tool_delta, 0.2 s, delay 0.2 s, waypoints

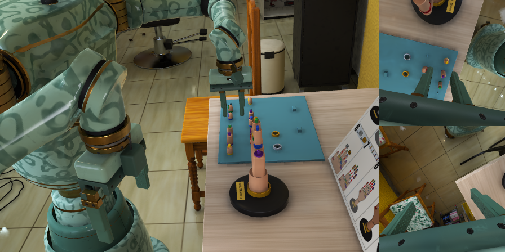R -145 419 464, 0 100 0, 36 0 93, 110. L 62 555 960, 2 100 -4, -100 2 9, 35. Base. Camera 1463, -6 52 85, 99 11 0

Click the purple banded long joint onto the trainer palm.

R500500500500500500500 L468510537499502500501 B500500500
